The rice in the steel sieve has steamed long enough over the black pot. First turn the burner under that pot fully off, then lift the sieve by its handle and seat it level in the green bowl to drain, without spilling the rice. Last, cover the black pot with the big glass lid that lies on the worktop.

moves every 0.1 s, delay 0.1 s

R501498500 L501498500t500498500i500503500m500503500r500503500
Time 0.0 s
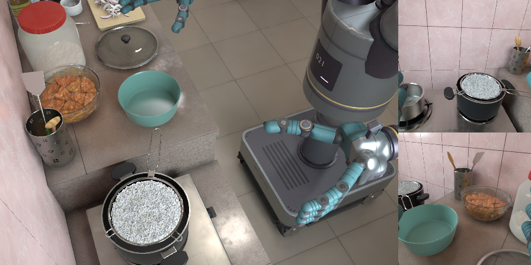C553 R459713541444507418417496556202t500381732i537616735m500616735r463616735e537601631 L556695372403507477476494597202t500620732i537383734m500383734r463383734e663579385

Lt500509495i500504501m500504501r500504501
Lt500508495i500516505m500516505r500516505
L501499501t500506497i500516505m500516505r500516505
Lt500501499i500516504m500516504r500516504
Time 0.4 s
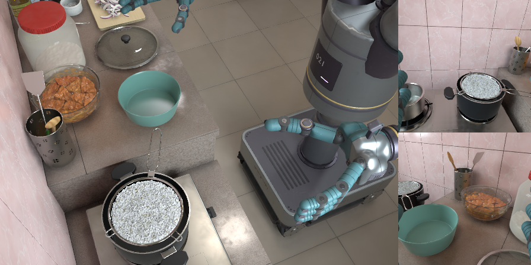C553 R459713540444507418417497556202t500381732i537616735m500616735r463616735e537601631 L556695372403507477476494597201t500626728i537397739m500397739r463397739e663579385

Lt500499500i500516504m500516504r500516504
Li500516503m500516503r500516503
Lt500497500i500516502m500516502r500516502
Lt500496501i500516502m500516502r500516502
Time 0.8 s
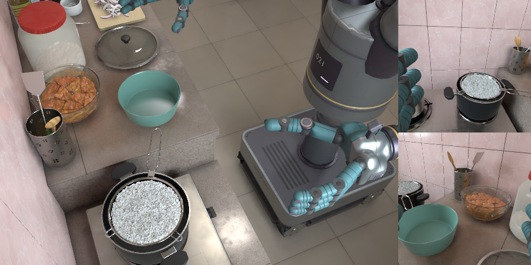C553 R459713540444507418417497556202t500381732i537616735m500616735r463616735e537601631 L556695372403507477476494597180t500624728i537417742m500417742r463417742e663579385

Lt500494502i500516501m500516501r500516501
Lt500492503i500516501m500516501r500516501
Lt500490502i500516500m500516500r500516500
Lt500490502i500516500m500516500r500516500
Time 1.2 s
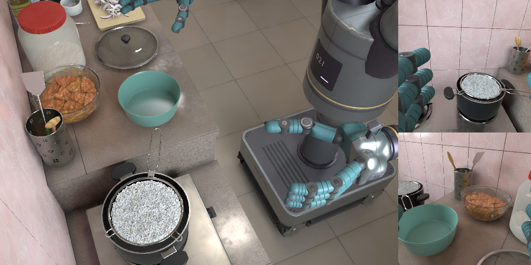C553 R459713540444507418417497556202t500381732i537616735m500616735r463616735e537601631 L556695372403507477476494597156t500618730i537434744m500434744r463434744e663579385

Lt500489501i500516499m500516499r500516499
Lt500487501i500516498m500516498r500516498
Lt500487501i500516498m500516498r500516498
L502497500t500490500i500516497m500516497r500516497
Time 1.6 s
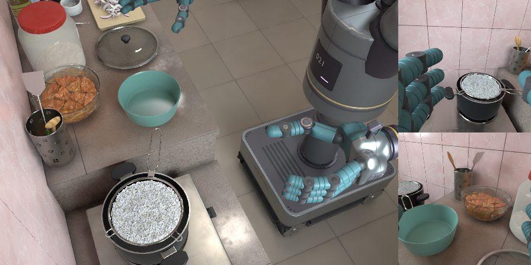C553 R459713540444507418417497556202t500381732i537616735m500616735r463616735e537601631 L556695372403507477476494597121t500603732i537455742m500455742r463455742e663579385

Li500516497m500516497r500516497
Li500515496m500515496r500515496
Li500515496m500515496r500515496
Li500515495m500515495r500515495
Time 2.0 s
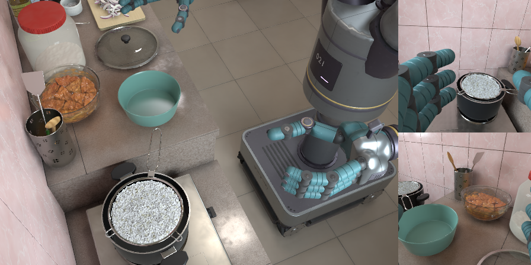C553 R459713540444507418417497556202t500381732i537616735m500616735r463616735e537601631 L556695372403507477476494597091t500596732i537477737m500477737r463477737e663579385

Ri500501500r500501500 Li500515495m500515495r500515495
Ri500510496r500510496 Li500514494m500514494r500514494
Ri500522490r500522490 L502498501i500514494m500514494r500514494
Ri500534482r500534482 Li500511494m500511494r500511494
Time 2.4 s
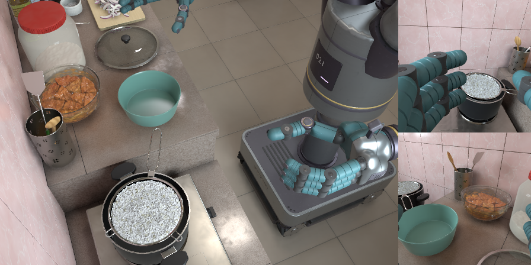C553 R459713540444507418417497556202t500381732i537627730m500616735r463627730e537601631 L556695372403507477476494597072t500596732i537495730m500495730r463495730e663579385

Ri500531481r500531481 Li500508495m500508495r500508495
Ri500523483r500523483 Li500505496m500505496r500505496
Ri500513489r500513489 Li500504496m500504496r500504496
Ri500507494r500507494 Li500504496m500504496r500504496
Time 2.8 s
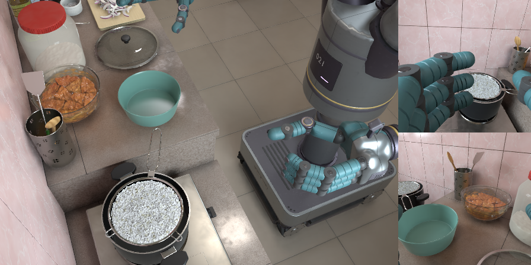C553 R459713540444507418417497556202t500380732i537661709m500616735r463661709e537601631 L556695372403507477476494597064t500596732i537504724m500504724r463504724e663579385

Li500503496m500503496r500503496
L500501501499500500500i500503496m500503496r500503496
L497509502497501498500i500503496m500503496r500503496
L493520504494502496500i500503496m500503496r500503496
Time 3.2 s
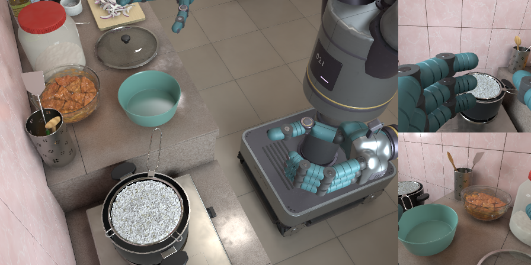C553 R459713541444507418417497556202t500381732i537664707m500616735r463664707e537601631 L556697372403508477477496597059t500596732i537508719m500508719r463508719e662580384

L489533506491504493500i500503496m500503496r500503496
L486543509489505490500
L484547510488505489500
L484546510488505489500
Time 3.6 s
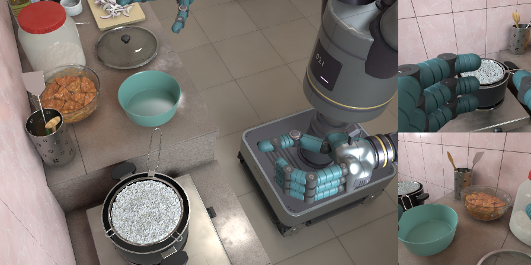C553 R459713540444507418417497556202t500381732i537664707m500616735r463664707e537601631 L550711375403515481483512598057t500596732i537511715m500511715r463511715e657588380

L485546511488505489500
L485546510488504489500
L484546510488504489500
L484546510488504488500
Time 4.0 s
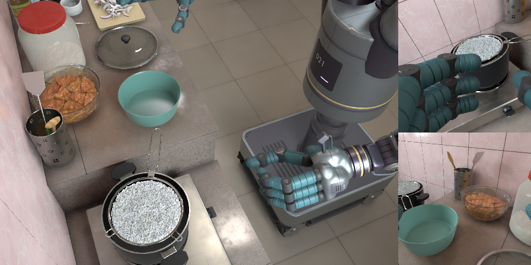C553 R459713540444507418417497556202t500381732i537664707m500616735r463664707e537601631 L543733379404525485493532594056t500596732i537511715m500511715r463511715e645601374

L484546511488505488500e463520501
L484545511488505488500e460520504
L484546511488504488500
L484545510488504488500
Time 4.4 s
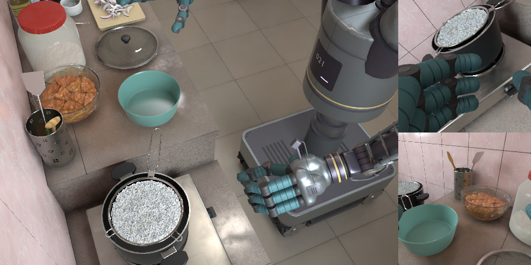C553 R459713540444507418417497556202t500381732i537664707m500616735r463664707e537601631 L535756384408537486508551585056t500596732i537511715m500511715r463511715e627615373

L485546511488504488500
L485543510489504489500
L488535509491503490500
L492523506493502492500
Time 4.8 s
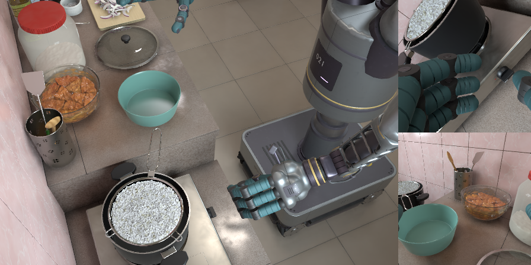C553 R458713540444507418417497556202t500381732i537664707m500616735r463664707e537601631 L529774388412546485520562576056t500596732i537511715m500511715r463511715e615624375

L497510503
hold
hold
hold
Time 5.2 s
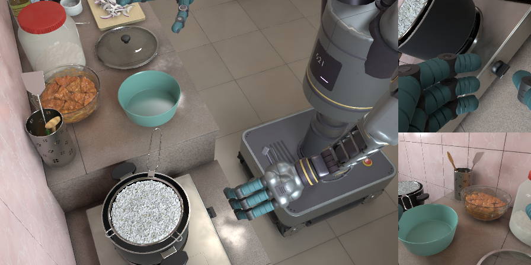C553 R459713541444507418417497556202t500381732i537664707m500616735r463664707e537601631 L527778389415550484524565572056t500596732i537511715m500511715r463511715e609627378

hold
hold
L501499499
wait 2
L500499499
L495501497
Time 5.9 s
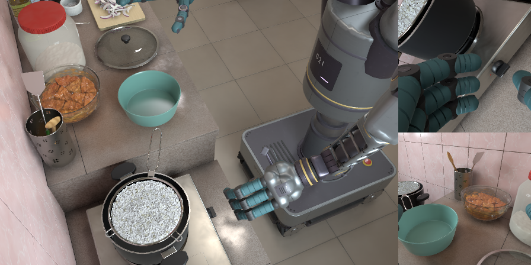C553 R458713540444507418417497556202t500381732i537664707m500616735r463664707e537601631 L527779389415550484524564573056t500596732i537511715m500511715r463511715e609626378

L489505493
L481509489501500501500e490511503
L476512487
L476513487501500500500
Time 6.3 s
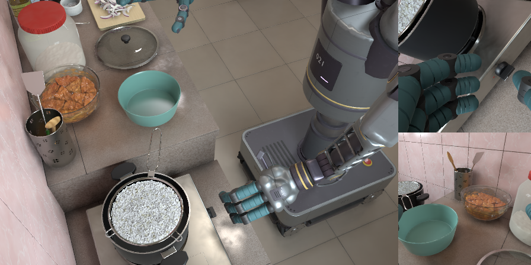C553 R459713541444507418417497556202t500381732i537664707m500616735r463664707e537601631 L522781386415550485524564573056t500596732i537511715m500511715r463511715e607629378

L479512489
L486511493
L492510498
L496507502
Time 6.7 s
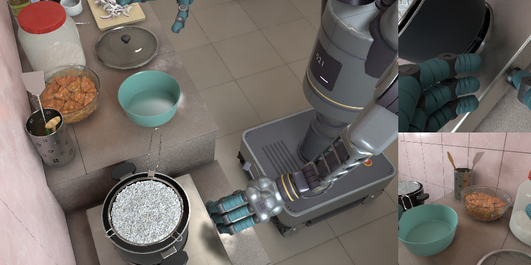C553 R459713540444507418417497556202t500381732i537664707m500616735r463664707e537601631 L513788381414550485524563574056t500596732i537511715m500511715r463511715e604635379

L498506506498499499500
L498505509494499498500t500506500
R501499500 L496505511492499497500t500509499
L496504511491499496500t500510499
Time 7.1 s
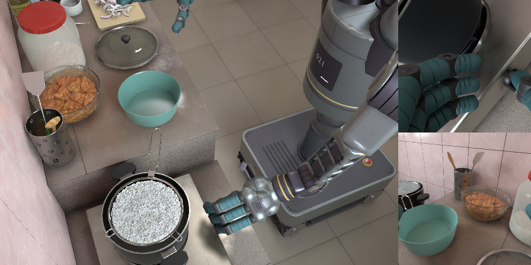C553 R459713541444507418417497556202t500381732i537664707m500616735r463664707e537601631 L511791384415550483525566571057t500596732i537511715m500511715r463511715e599637382

L497505510491500496500t500510499
L499506507491500496500t500509499
L500506505491500497500t500504499
L500505504491500497500t500497500
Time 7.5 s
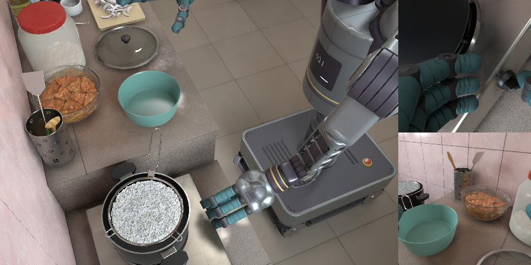C553 R459713541444507418417497556202t500381732i537664707m500616735r463664707e537601631 L510793387418553478528572564066t500606731i537511715m500511715r463511715e593638386

L500505502491499496500t500490501
L501505500493499497500t500484501
L501504498495500498500t500482501r500503500
Lt500483501r500507498
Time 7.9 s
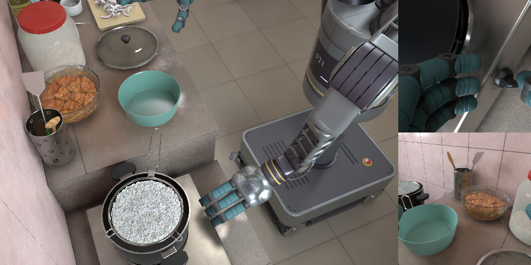C553 R459713541444507418417497556202t500381732i537664707m500616735r463664707e537601631 L510795389421554471532577555061t500600731i537511715m500511715r463507716e586639393

Lt500485502
Lt500486504r500509497
Lt500488505r500510496
R501498499t500503500m500498500 L502501494t500490506r500510495
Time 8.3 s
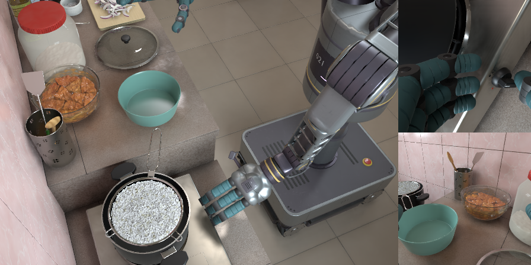C553 R459713541444507418417497556202t500381732i537664707m500616735r463664707e537601631 L510795389421554470532577554059t500598731i537511715m500511715r463507718e585639393

R499498501502501498500t500508500m500492500 L504501496t500491505r500511493
R497497503504503496500t500512500m500489500 L507499500497501502500t500493503r500512492
R494496505506505493500t500510500m500489500 L511494507495502503500t500496500r500510492
R493495507508507490500t500508499m500489499 L511488513492504503500t500502496r500498500
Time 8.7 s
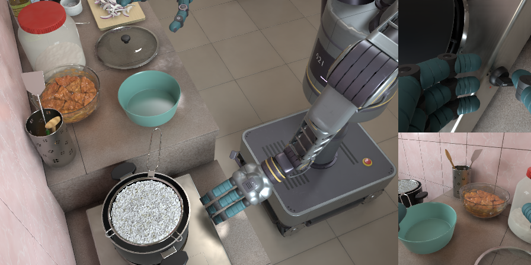C553 R458713542442511419418498558190t500389732i537664707m500608735r463664707e538598630 L511795390421554470532577555056t500595735i537511715m500511715r463516713e585639393

R492495509509507489500t500506499m500489499 L506480520489506505500t500503495r500495504
R492495509509507490500t500506500m500489500 L498475525487508506500t500505496r500494504
R491496509509507490500t500507500m500488500 L494473527485509507500t500502499
R491496508509507489500t500508500m500487500 L492471527485509508500t500500501r500498501
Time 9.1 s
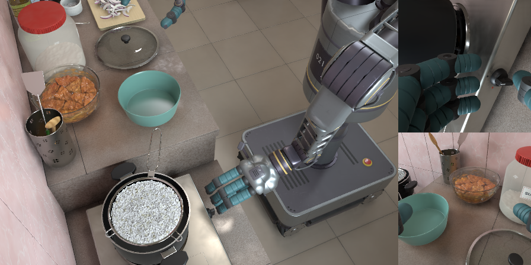C553 R453712546437530428426503567164t500399732i537664707m500591735r463664707e546581624 L513786399415544470532587538058t500597731i537511715m500511715r463512714e581641397

R491496508510507489500t500508500m500488500 L493471526485508509500t500499501
R491496508510507490500t500508500m500488500 L492471526485509509500
R490499508510507490500t500509500m500488500 L492471526485509509500
R489504509510507490500t500509500m500488500 L490472526485509509500e482508520
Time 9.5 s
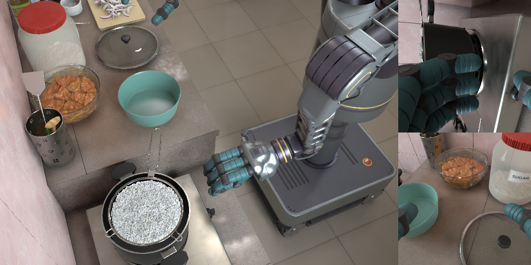C553 R449713550437548440434506575139t500408732i537664707m500575734r463664707e552571618 L509774410408528474525596514058t500597732i537511715m500511715r463511715e574643404

R489509510509507490500t500510500m500488500 L488474523485509508500e483509521
R488513510509507490500t500510499m500488500 L484474520485509509500e484509521
R487517510509508490500t500510500m500488500 L482477517486509509500
R487522511510508489500t500511500m500488500 L479479514486509508500
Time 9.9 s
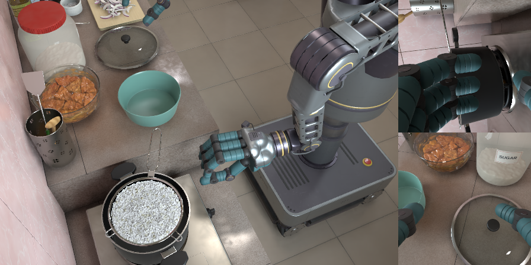C553 R443719555440565453442506582112t500420732i537664707m500560734r463664707e552569613 L503764419403514482516598490057t500597732i537511715m500511715r463511715e567645413

R486526512510507490500t500511500m500489500 L476479512485509508500
R485530513509507490500t500510500m500495500 L476480512485509508500
R485533512509507490500t500511500m500496500 L476481511486508508500
R485531512509507490500t500512500 L477481510487508508500
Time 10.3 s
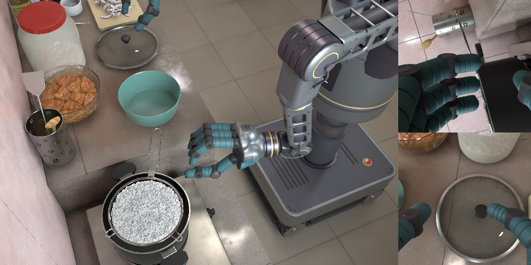C553 R437732561447579468452504588089t500432732i537664707m500550735r463664707e544576612 L493755425400500494502594467057t500597732i537511715m500511715r463511715e563645420

R488525510508506492500t500512500e477522494 L482484508489506506500
R492517508505505495500t500512500e481514487 L488487506492505504500
R496507502t500502499m500495499 L495492503496502502500
Rt500508498i500493506m500483496r500493506
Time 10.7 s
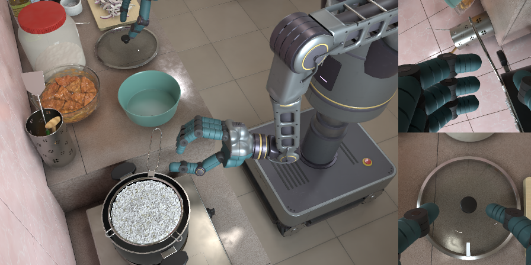C553 R432743565455587479460501591074t500446732i537664707m500548735r463664707e538583612 L485749429400492504491588454057t500597732i537511715m500511715r463511715e560644425

R501497501501500501500t500504500i500501500m500501500r500501500 L502499500
R501497499t500507499i500498502m500496499r500498502 L501499499500500501500
Rt500501501i500503497m500509502r500503497 L501499499
L501499499500500500500
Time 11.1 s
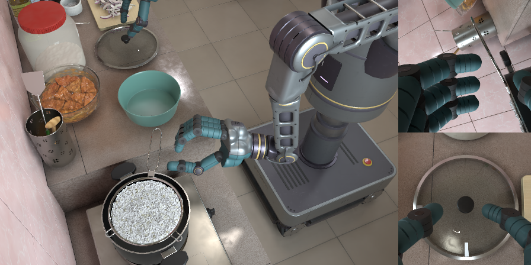C553 R432743565454587480460500591062t500451731i537662708m500541733r463662708e537582610 L485749429400491504491588453057t500597732i537511715m500511715r463511715e560645425

hold
hold
R502497499 L502498500
R503496499
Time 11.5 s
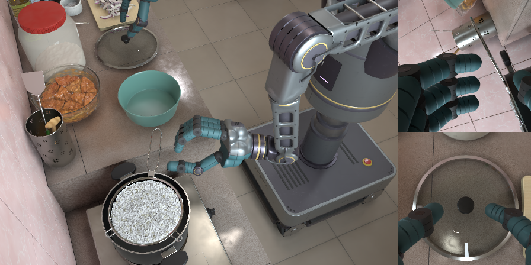C553 R432743565454587480460500592069t500450732i537664707m500547734r463664707e537582610 L485749429400492504491588453057t500597732i537511715m500511715r463511715e560645425

hold
hold
hold
L500499500
L494498500
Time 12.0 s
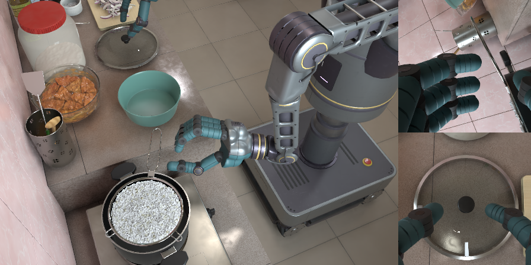C553 R432743565454587480460500592069t500450732i537664707m500547734r463664707e538582610 L485749429400492504491588453057t500597732i537511715m500511715r463511715e560645425

L487497501
L479496502500499500500
L474497503
L474497503
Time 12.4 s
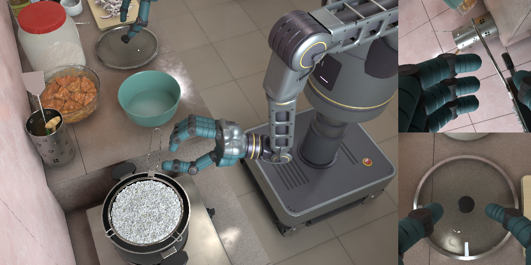C553 R432743565454587480460500592069t500450732i537664707m500547734r463664707e538582610 L479749430400491504491588453057t500597732i537511715m500511715r463511715e559645426

L477497502500499499500
R502497499 L481497501
L485498501499499499500
L492499503493499500500
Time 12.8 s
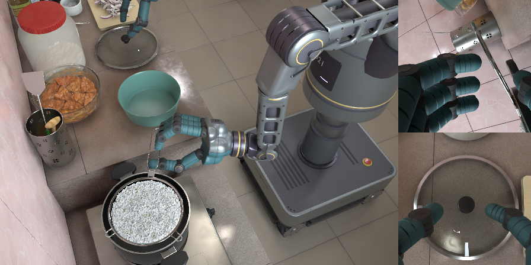C553 R432743565454587480460500592069t500450732i537664707m500547734r463664707e538582610 L468748431400491503491588453057t500597732i537511715m500511715r463511715e558644428

L499499506486500500500
L502499508483500500500
L502499508483500500500
L502500507483499501500
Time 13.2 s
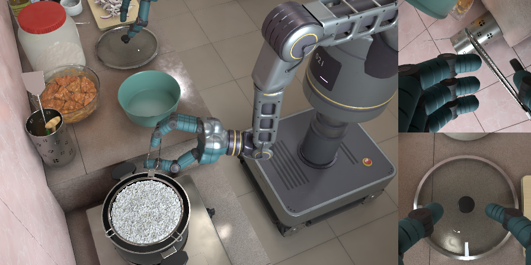C553 R432743565454587480460500592069t500450732i537664707m500547734r463664707e538582610 L466749433400492505491577437057t500597732i537511715m500511715r463511715e555644435

L501499506483499501500e492506520
L501496505485499501500t500502500e493502519
L501492504488500501500t500503501e495497515
L501489503491500501500t500504501
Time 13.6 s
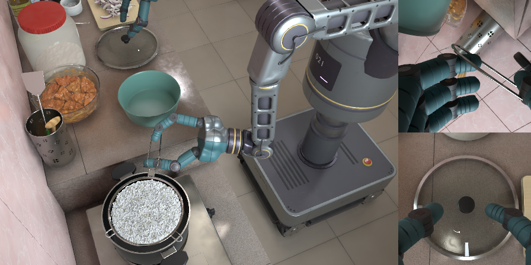C553 R432743565454587480460500592069t500450732i537664707m500547734r463664707e538582610 L466749436400492506491561421061t500600731i537511715m500511715r463511715e553644442

L501485502492500501500t500500502
L500480501492500501500t500493502
L500473500t500484503i500500501
L501466500t500477503i500500502
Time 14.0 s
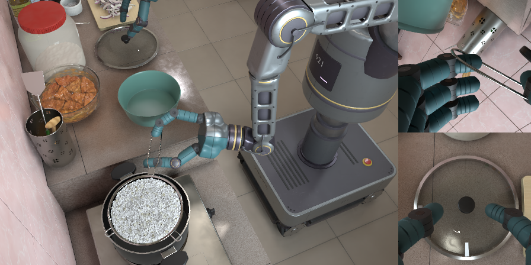C553 R432743565454587480460500592069t500450732i537664707m500547734r463664707e538582610 L467745437401491505491559420069t500608731i537511714m500511715r463511715e553641443

L501461499t500475503i500500503
L501460499490501500500
L501461498
L501468499490500501500
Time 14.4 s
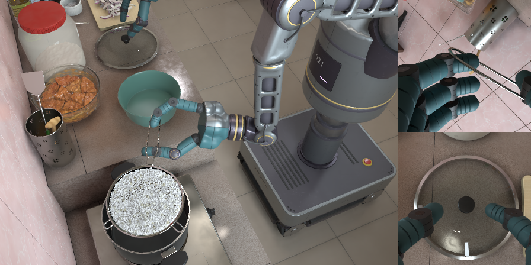C553 R432743565454587480460500592069t500450732i537664707m500547734r463664707e538582610 L466732437400492505491562422061t500600731i537508716m500511715r463511715e555627443

L501476499
L501487500490500501500
hold
hold
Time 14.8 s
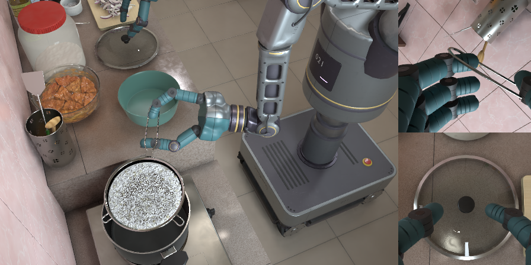C553 R432743565454587480460500592069t500450732i537664707m500547734r463664707e538582610 L466723437400492505491562422059t500598732i537507717m500511715r463511715e557618443

hold
L502496499486501501500
L502496499484500501500
L501495499484500501500
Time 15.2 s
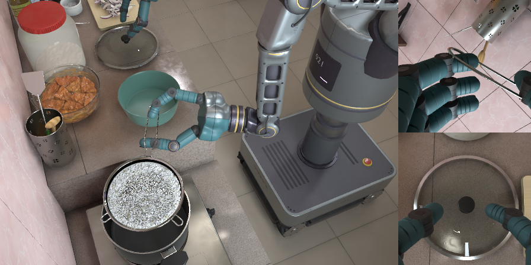C553 R432743565454587480460500592069t500450732i537664707m500547734r463664707e538582610 L466723437401492506490561422059t500598731i537507717m500511715r463511715e557618444

hold
hold
hold
L502496499488500500500
